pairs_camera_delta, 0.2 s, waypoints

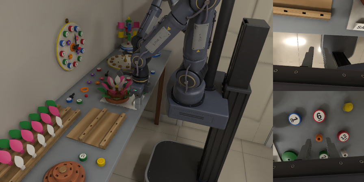R 3 -90 1351, -4 85 53, 34 -49 81, 35. L 10 59 961, -4 85 53, 34 -49 80, 23. Base. Camera 680, 4 -85 -53

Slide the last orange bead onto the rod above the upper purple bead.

R: position x=+0 y=+0 z=-1 rotation rx=-0.1 ry=-0.8 rz=-0.2 | L: position x=+0 y=+0 z=+1 rotation rx=-0.4 ry=+0.0 rz=-0.1 | base forward=+1 left=+0 turn_left=+0.0
